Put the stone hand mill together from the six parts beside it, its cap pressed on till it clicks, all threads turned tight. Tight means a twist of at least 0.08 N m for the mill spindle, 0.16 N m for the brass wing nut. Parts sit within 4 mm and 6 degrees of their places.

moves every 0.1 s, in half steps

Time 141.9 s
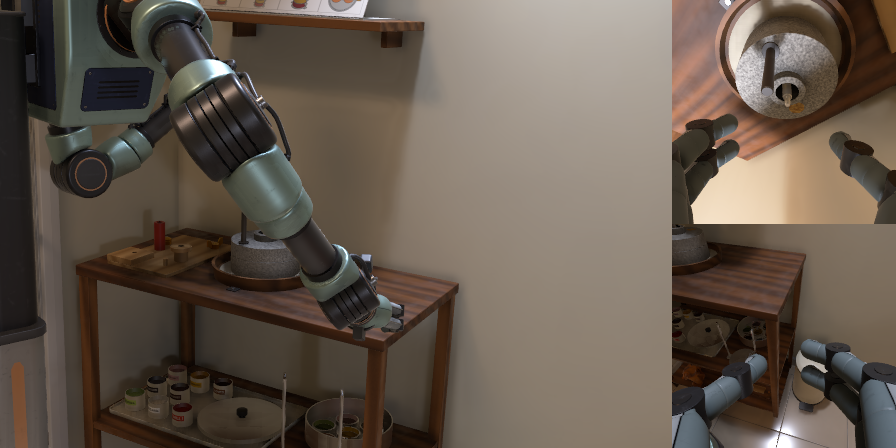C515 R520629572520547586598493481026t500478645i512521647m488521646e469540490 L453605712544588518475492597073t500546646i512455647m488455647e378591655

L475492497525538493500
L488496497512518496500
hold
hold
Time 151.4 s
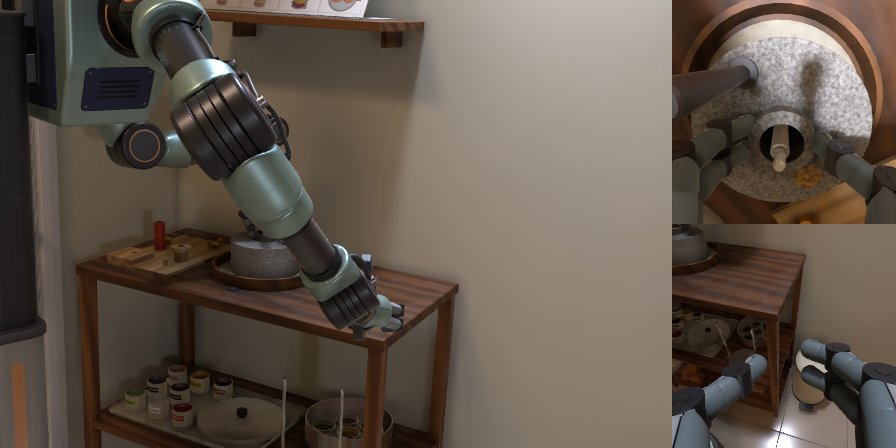C515 R520629572520547586598493481026t500478645i512521647m488521646e469540490 L464634717500600500411500455043t500530645i512471647m488469647e401579669

hold
L496494499
L498490499
L498490499
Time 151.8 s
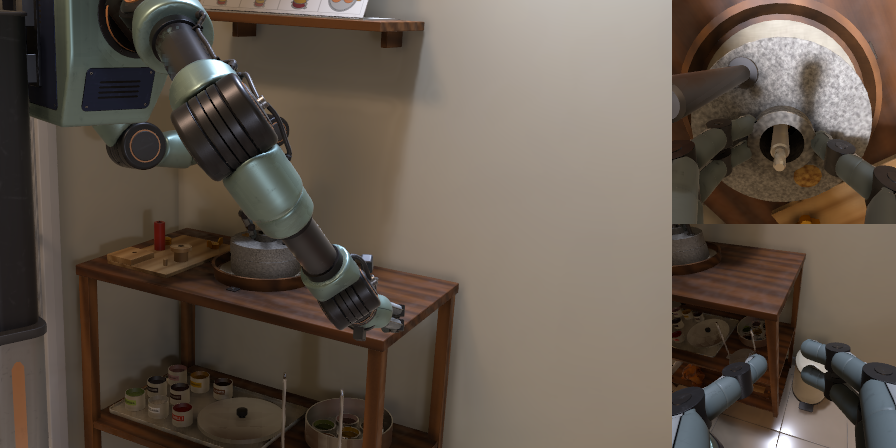C515 R521629573521547586598493481026t500478645i512521647m488521646e469540490 L464634717499600500411499455043t500530645i512471647m488469647e401579669

L500490500
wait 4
L500492500
L500494500
L500496500
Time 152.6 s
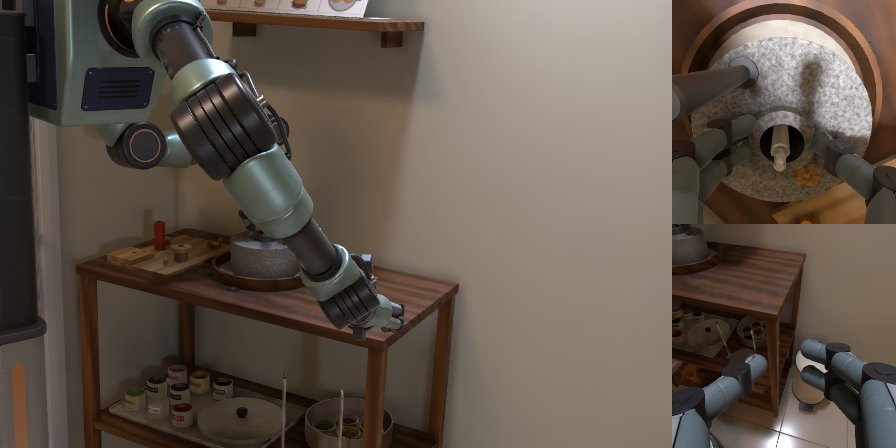C515 R520629573520547586598493481026t500478645i512521647m488521646e469540490 L464634717499600500411499455043t500530645i512471647m488469647e401579669

L500498500
L500500500
hold
hold
L500494500
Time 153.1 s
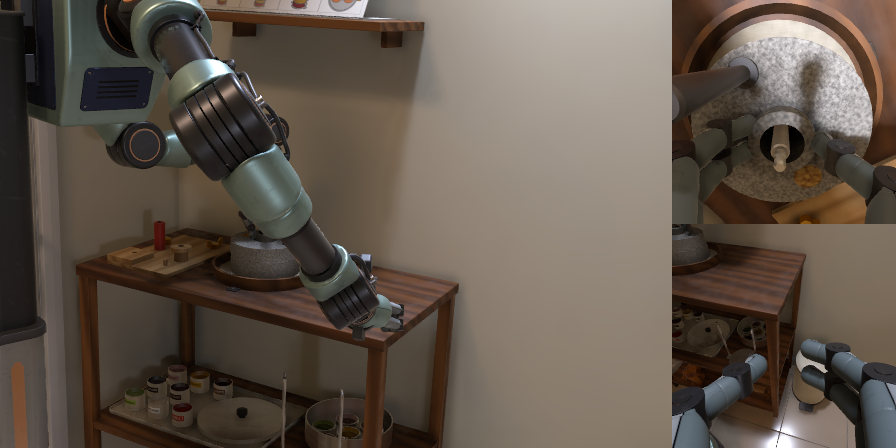C515 R520629572521547586598493481026t500478645i512521647m488521646e469540490 L464634717499600500411499455043t500530645i512471647m488469647e401579669

L500490500
L500490500
L502490501
hold
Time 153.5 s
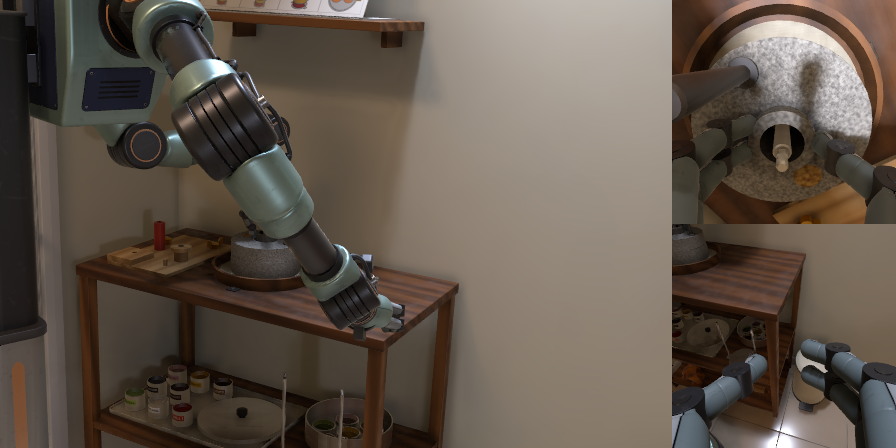C515 R521629573520547586598493481026t500478645i512521647m488521646e469540490 L465634717499600500411499455043t500530645i512471647m488469647e401579669

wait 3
L497492501
L497494501
L497496501
L497498501
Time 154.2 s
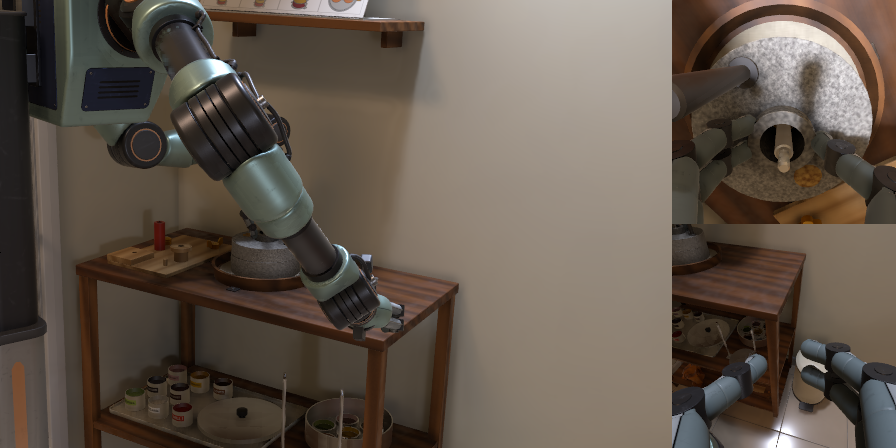C515 R520629572520547586598493481026t500478645i512521647m488521646e469540490 L465634717499600500411499455043t500530645i512471647m488469647e401578669

L497500501
hold
hold
L497496501
L496490500
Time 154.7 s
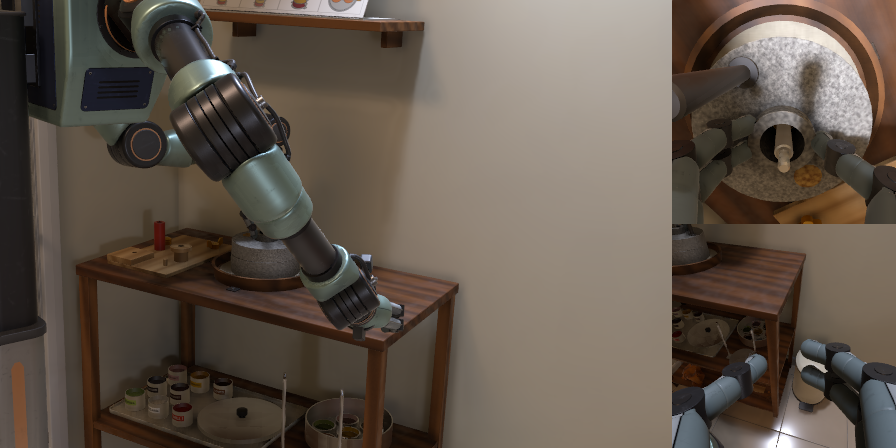C515 R520629572521547586598493481026t500478645i512521647m488521646e469540490 L465634717499600500411499455043t500530645i512471647m488469647e402578669

L496490500
L494490500m500525492
hold
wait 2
L496490500
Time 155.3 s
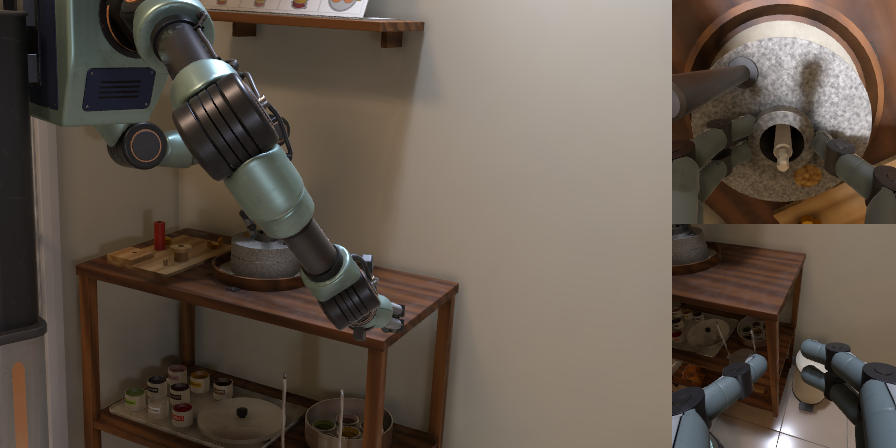C515 R521629573520547586598493481026t500478645i512521647m488521646e469540490 L465634717499600500411499455043t500530645i512471647m488469647e401579669

L496492500
L496494500
L496496500
L496498500
L496500500
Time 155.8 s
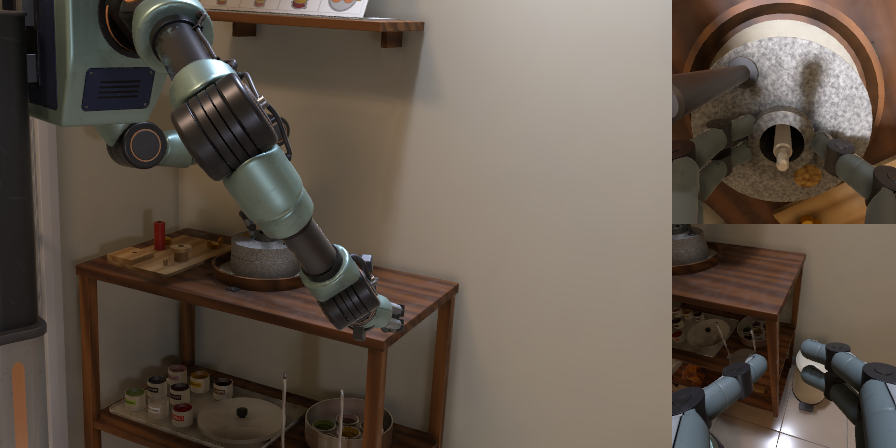C515 R520629572520547586598493481026t500478645i512521647m488521646e469540490 L465634717500600500411500455043t500530645i512471647m488469647e401579669

hold
L496500499
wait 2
Lt500486496i500511497m500513497
Lt500501500i500501500m500501500
Lt500501500i500499500m500499500
Lt500502500i500498500m500497500
Lt500503500i500496500m500497500
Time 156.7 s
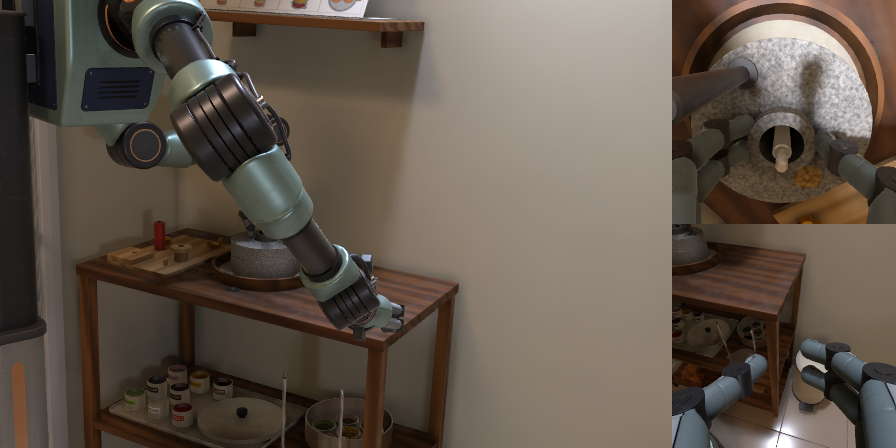C515 R520629572521547586598493481026t500478645i512521647m488521646e469540490 L464635717500600500411500455049t500533645i512468647m488466647e401579669

Lt500508500i500491500m500493500
Lt500510500i500489500m500491500
Li500492500m500494500
Li500497500
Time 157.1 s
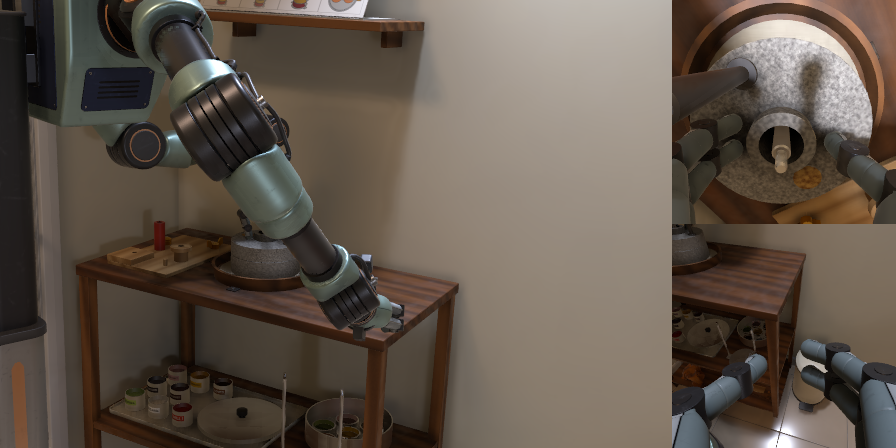C515 R520629572520547586598493481026t500478645i512521647m488521646e469540490 L464635717500600500411500455067t500543645i512458647m488458647e401579669

hold
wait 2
L497488501
L497470501
L497450501
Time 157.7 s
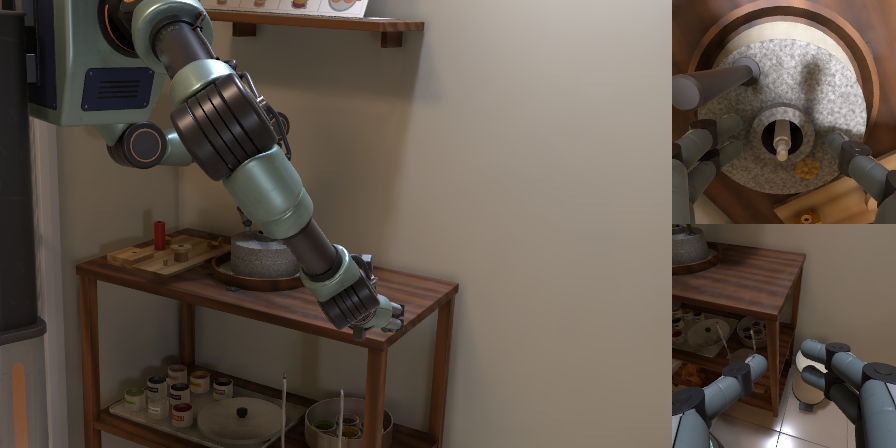C515 R520629573520547586598493481026t500478645i512521647m488521646e469540490 L464630717500600500411500455068t500543645i512458647m488458647e401579669

L496432499
L496426499
L497426501
L497436501
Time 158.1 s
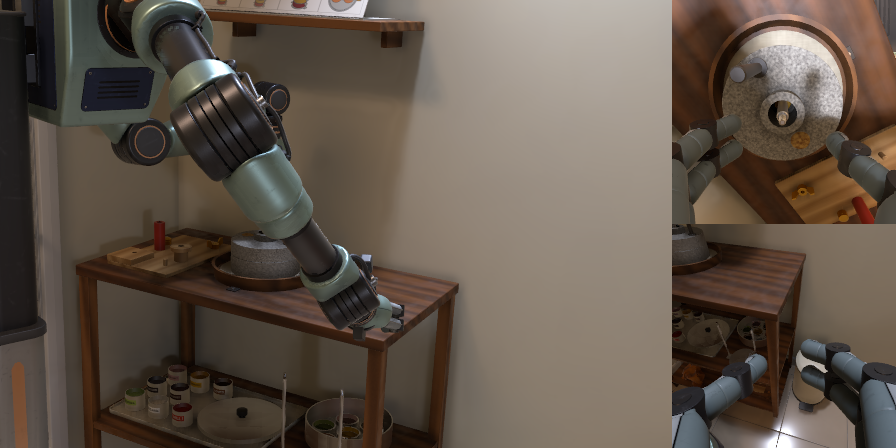C515 R520629572520547586598493481026t500478645i512521647m488521646e469540490 L464615717500600500411500455068t500543645i512458647m488458647e403577670

L498454499
L498472499
hold
hold
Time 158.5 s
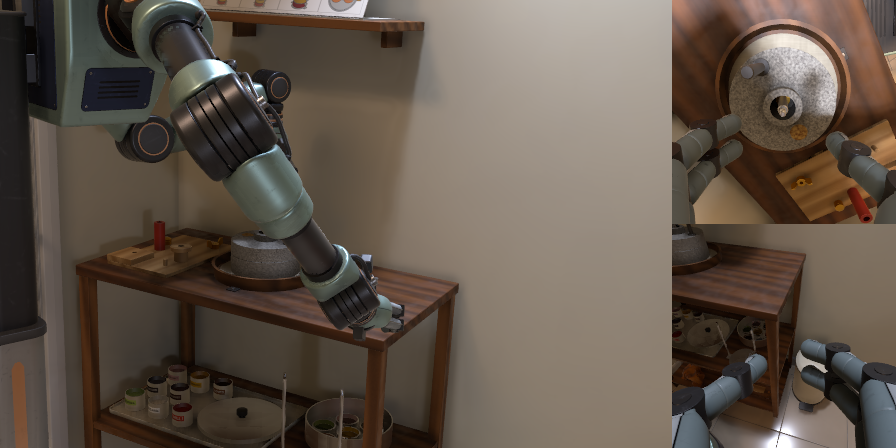C515 R520629573520547586598493481026t500478645i512521647m488521646e469540490 L465610717500600500411500455068t500543645i512458647m488458647e405576670

L496498500
hold
B501497500
B506488501
B512476503
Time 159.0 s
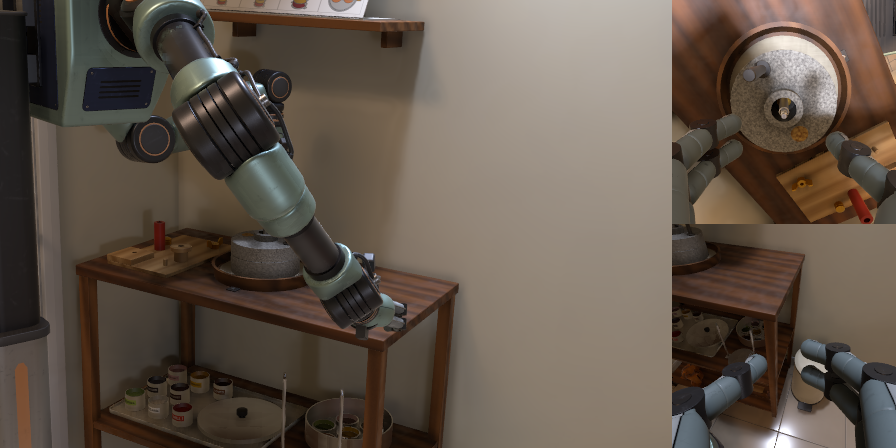C515 R522628572521547586598492481026t500478645i512521647m488521646e471540489 L466610717500600500411500455068t500543645i512458647m488458647e407576669

B517465505
B521456506
B525449507
B527445507
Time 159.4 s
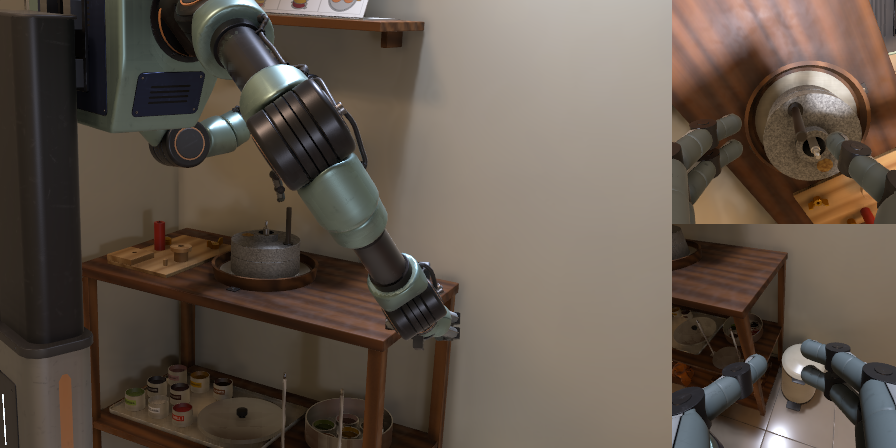C515 R545629565519547586598493483026t500478645i512521647m488521646e492540483 L486610709500600500412500453068t500543645i512458647m488458647e424576662

B527445508
B525449507
B523454506
B518464505
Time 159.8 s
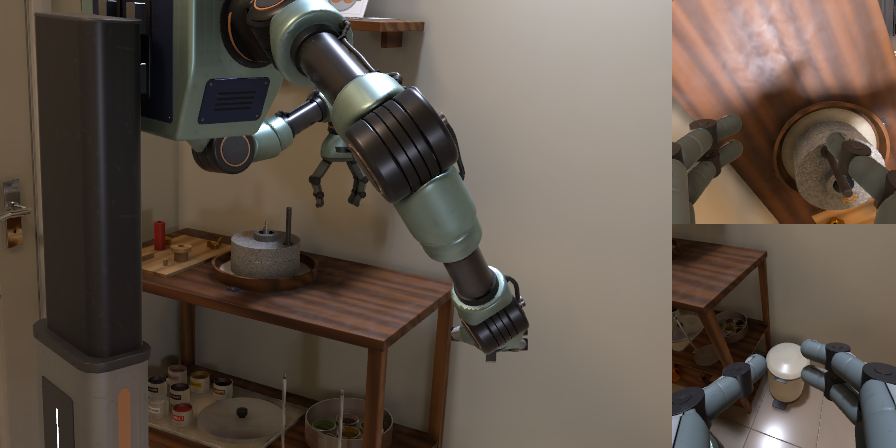C515 R568630559517547587599493485026t500478645i512521647m488521646e518540475 L506610701499600500413499451068t500543645i512458647m488458647e446576653

B513473504
B507485502
hold
hold
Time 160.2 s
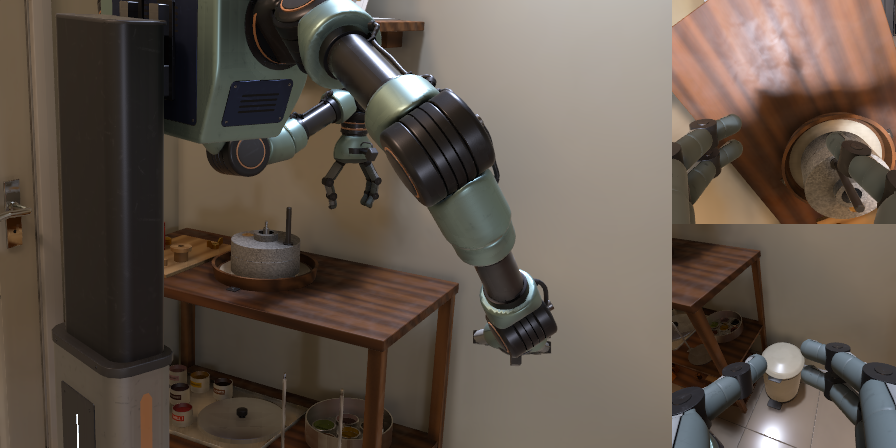C515 R574630558516547587599493485026t500478645i512521647m488521646e527540472 L511610700499600500413500451068t500543645i512458647m488458647e453576650

hold
hold
hold
hold
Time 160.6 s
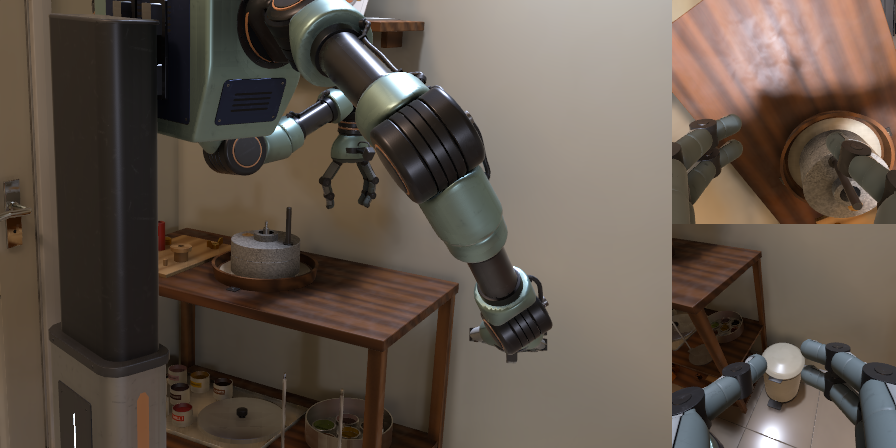C515 R573629558516547587599493485026t500478645i512521647m488521646e526540473 L511610700500600500413500451068t500543645i512458647m488458647e454576650

hold
hold
hold
hold
